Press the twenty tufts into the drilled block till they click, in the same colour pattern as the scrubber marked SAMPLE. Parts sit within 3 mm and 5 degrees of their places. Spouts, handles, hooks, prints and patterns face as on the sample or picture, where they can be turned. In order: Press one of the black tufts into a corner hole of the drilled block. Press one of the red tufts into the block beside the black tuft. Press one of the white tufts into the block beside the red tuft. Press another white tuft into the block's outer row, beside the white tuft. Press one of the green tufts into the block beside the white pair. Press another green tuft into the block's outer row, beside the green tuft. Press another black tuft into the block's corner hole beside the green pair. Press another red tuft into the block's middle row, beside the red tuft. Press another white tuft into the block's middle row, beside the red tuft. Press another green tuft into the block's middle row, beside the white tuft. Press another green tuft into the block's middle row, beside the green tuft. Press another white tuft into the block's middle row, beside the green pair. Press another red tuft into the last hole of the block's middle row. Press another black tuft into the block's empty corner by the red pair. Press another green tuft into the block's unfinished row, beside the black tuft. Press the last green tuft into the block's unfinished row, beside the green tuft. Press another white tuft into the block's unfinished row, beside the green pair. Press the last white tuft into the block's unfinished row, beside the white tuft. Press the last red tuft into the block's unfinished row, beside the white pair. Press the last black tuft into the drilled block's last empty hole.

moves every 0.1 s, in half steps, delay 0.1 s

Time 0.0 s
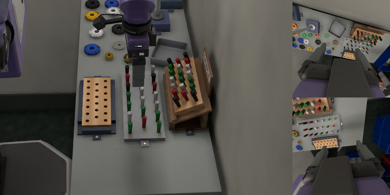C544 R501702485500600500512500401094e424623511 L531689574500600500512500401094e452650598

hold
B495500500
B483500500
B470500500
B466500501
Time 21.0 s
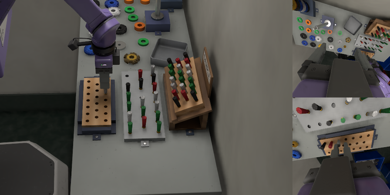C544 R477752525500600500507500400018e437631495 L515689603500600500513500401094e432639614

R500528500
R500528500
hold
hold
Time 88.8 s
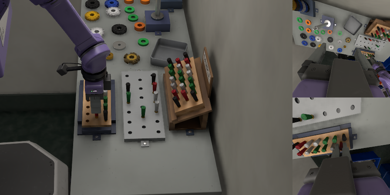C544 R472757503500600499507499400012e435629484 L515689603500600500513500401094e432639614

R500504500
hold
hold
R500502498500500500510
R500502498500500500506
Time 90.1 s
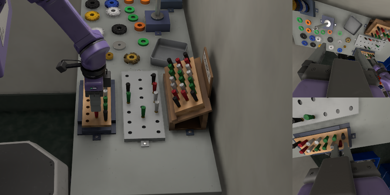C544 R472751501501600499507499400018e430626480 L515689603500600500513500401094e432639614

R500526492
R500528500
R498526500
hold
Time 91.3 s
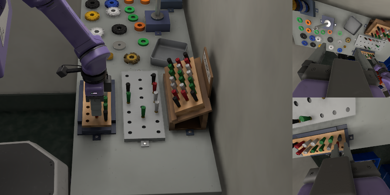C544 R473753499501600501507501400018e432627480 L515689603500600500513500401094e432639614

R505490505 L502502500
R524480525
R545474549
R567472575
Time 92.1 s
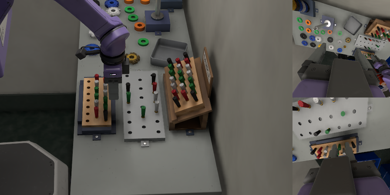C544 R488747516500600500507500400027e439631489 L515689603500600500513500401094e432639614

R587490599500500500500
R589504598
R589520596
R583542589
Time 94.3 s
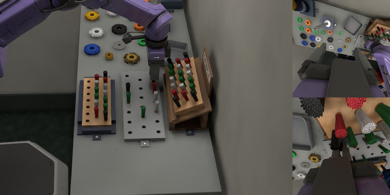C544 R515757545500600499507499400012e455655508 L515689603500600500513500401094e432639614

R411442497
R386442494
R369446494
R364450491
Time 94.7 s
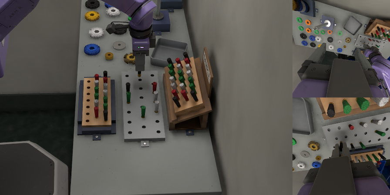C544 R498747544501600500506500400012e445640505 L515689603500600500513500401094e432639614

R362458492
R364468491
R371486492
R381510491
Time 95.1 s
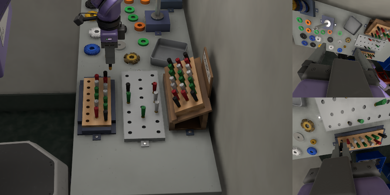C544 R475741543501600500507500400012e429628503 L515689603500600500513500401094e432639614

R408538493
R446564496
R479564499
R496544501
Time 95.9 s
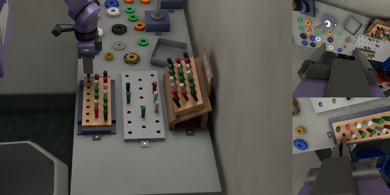C544 R463752542500600500507499400012e428629508 L515689603500600500513500401094e432639614

R500508498
R500518498
R500530498
R500534500
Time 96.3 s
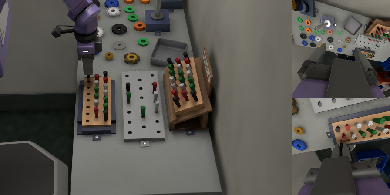C544 R463754542500600499507499400012e429630509 L515689603500600500513500401094e432639614

R500528500
hold
hold
hold
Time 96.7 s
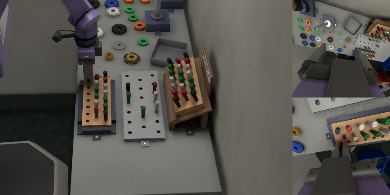C544 R463757542500600499507499400013e431631511 L515689603500600500513500401094e432639614

hold
R500504500500500500510
R500504500500500500506
hold
hold
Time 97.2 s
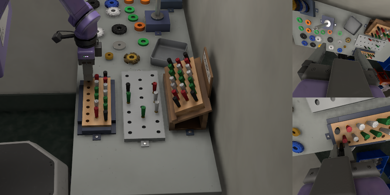C544 R463758542500600499507499400019e431632511 L515689603500600500513500401094e432639614

R500494500
R500474500
R499454496
R501458485
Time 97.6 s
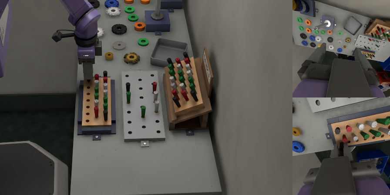C544 R463754542500600499507499400019e429630509 L515689603500600500513500401094e432639614

R498480474
R498508476
R501522485
R501528496
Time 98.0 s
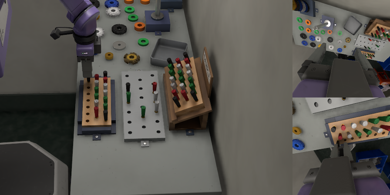C544 R463753539500600500507500400019e428628507 L515689603500600500513500401094e432639614

R500526500
R500528500
hold
hold
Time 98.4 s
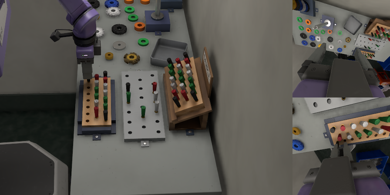C544 R463753539501600501507501400018e429629506 L514688602500600500513500401094e432639614

hold
hold
R500508500
R505492497
R528480487e504494481
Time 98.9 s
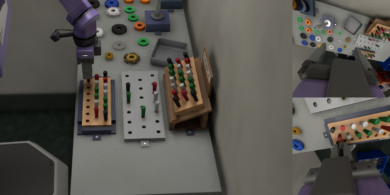C544 R463753538500600500507500400019e429628506 L515689603500600500513500401094e432639614

R556472474498500500509
R581476460
R597490450
R606504446
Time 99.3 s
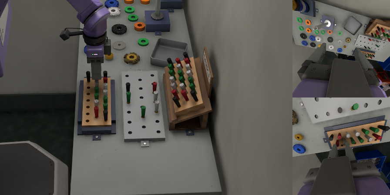C544 R474749533500600500507500400028e434629500 L515689603500600500513500401094e432639614

R607516448
R598526452
R584536457
R555546473
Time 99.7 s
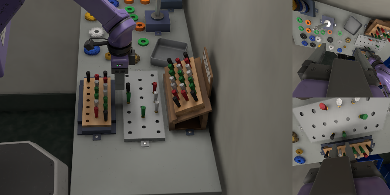C544 R492753524499600500507500400028e444636495 L515689603500600500513500401094e432639614

R527550485
R508538498
R500520502
hold
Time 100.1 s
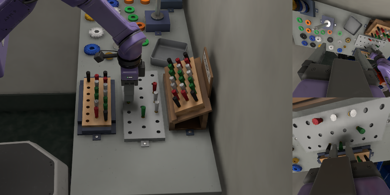C544 R495760523500600499507499400028e448641496 L515689603500600500513500401094e432639614

hold
hold
R500500500500500500473
hold
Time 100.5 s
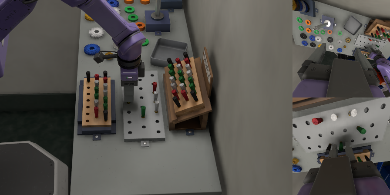C544 R495760523500600499507499400016e448641496 L515689603500600500513500401094e432639614

hold
hold
R500496500
R500478500
R494454501
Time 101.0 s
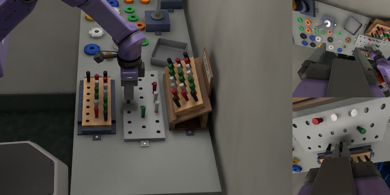C544 R495759523500600499507499400012e448640496 L515689603500600500513500401094e432639614

R472432511
R445420521
R419420532
R402428538e417442497
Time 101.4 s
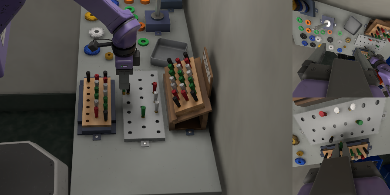C544 R488747525501600500507500400012e438631495 L515689603500600500513500401094e432639614

R394448540e420452501
R394472538e430464506
R402502536e449478520
R415528531e472492529
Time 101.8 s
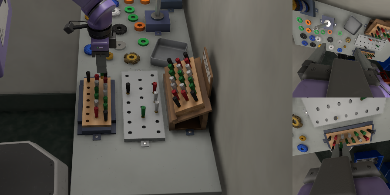C544 R470740532501600499507499400012e425624496 L515689603500600500513500401094e432639614

R442556522e505508538
R472572511
R493558504
R500532500
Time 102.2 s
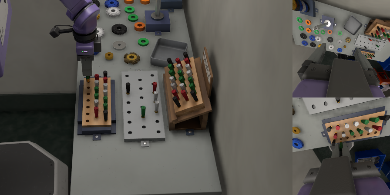C544 R463750535500600499507499400012e428627503 L515689603500600500513500401094e432639614

hold
hold
hold
R500508500
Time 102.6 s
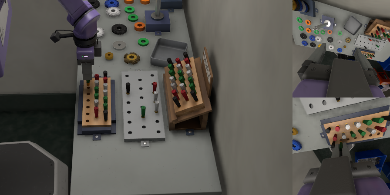C544 R463751535500600500507500400012e428627503 L515689603500600500513500401094e432639614

R502518500
R502530500
R500534500
R500528500
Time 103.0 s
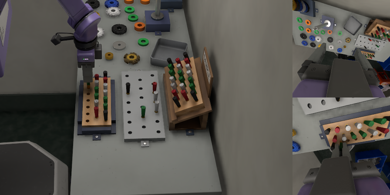C544 R463756535500600499507499400012e431629505 L515689603500600500513500401094e432639614

hold
R500504500
hold
hold
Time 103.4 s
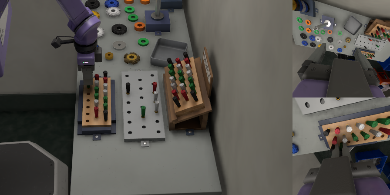C544 R463757535500600499507499400013e432630506 L515689603500600500513500401094e432639614

R500502498500500500510
R500502498500500500506
hold
R500500500
R500496500
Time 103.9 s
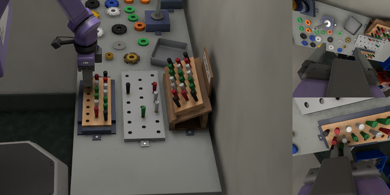C544 R463757535500600499507499400019e432630506 L515689603500600500513500401094e432639614

R500474500
R500454498
R501458487
R498482476
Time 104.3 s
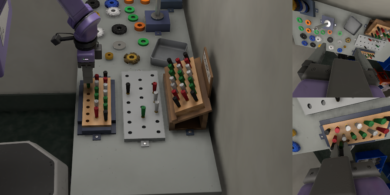C544 R463752534500600499507499400019e428627503 L515689603500600500513500401094e432639614

R501508477
R501524485
R501528496
R500526500
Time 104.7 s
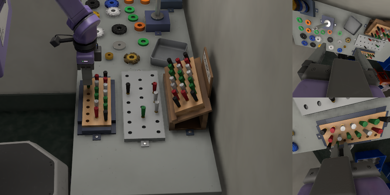C544 R463753531500600500507500400018e429627502 L515689603500600500513500401094e432639614

R500526500
hold
hold
hold
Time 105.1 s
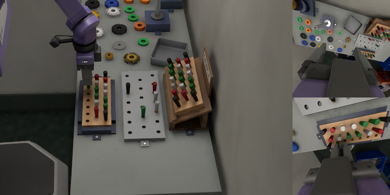C544 R463753531501600501507501400018e430627502 L514689603500600500513500401094e432639614

hold
R500508498
R503490497
R527478483
R556468468498500500509
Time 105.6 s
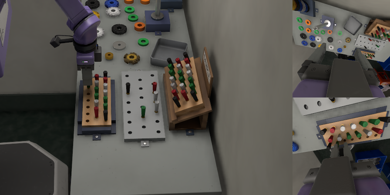C544 R464752531500600500507500400019e429627501 L515689603500600500513500401094e432639614

R585470453
R602480445
R611492441
R613500438
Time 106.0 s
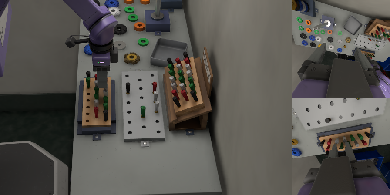C544 R480748522499600500507500400028e435629493 L515689603500600500513500401094e432639614

R613508438e558540459
R611516439e561546463
R602528443e561552469
R589540450e557554478
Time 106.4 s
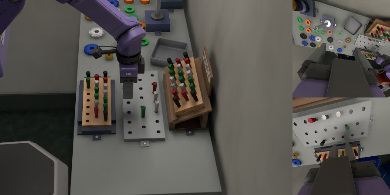C544 R499750512499600500507500400028e445636486 L515689603500600500513500401094e432639614

R558552468e547550491
R530556487e535542502
R508542498e520526508
R500522502e510512506
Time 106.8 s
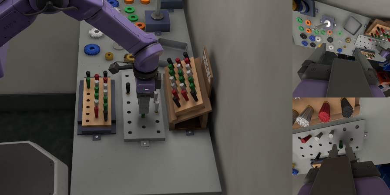C544 R507759507499600499507500400028e452644485 L515689603500600500513500401094e432639614

hold
hold
hold
R498500500500500498473
hold
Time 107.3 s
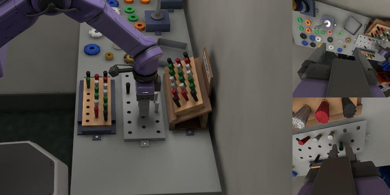C544 R507760508500600499507500400028e453644486 L515689603500600500513500401094e432639614

hold
R500500500500500500500
R502498500
R502486500
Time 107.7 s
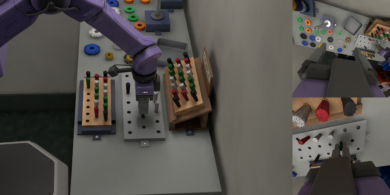C544 R506760508500600499507499400012e452644486 L515689603500600500513500401094e432639614

R497470503
R472452513
R442444526
R413438539
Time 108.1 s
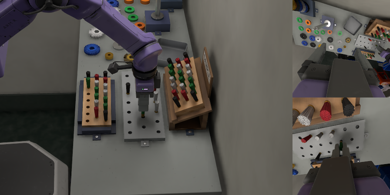C544 R505755509501600499507499400012e448639486 L515689603500600500513500401094e432639614

R396438547
R389442551
R387448552
R387460552
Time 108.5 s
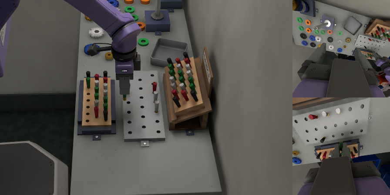C544 R488744517501600499507499400012e434628489 L515689603500600500513500401094e432639614

R389476551
R396500547
R409524540
R441554526
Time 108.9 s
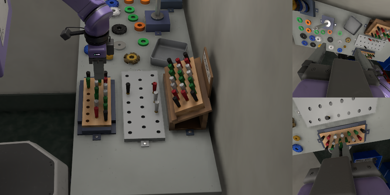C544 R469741525501600499507499400012e423623494 L515689603500600500513500401094e432639614

R470570513
R493558504
R500532500
hold
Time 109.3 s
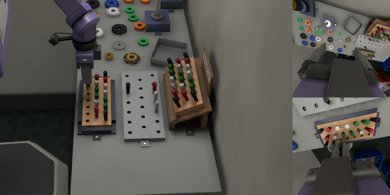C544 R464751527500600499507499400012e427626500 L515689603500600500513500401094e432639614

R498500500
hold
hold
R500508500
